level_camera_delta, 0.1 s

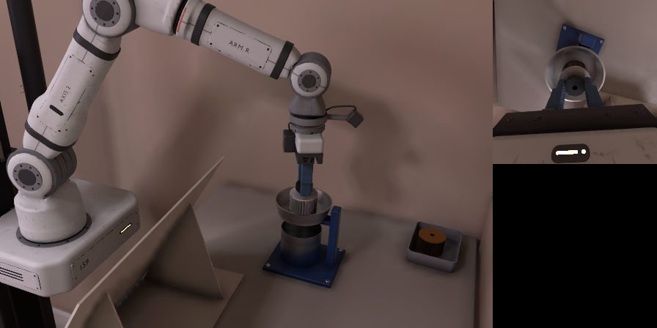R 118 475 868, 1 100 0, 1 0 -100, 31. Base. Camera 1499, 0 44 90, 100 -1 0

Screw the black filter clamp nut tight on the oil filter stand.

R500500500500501499469 B500500500
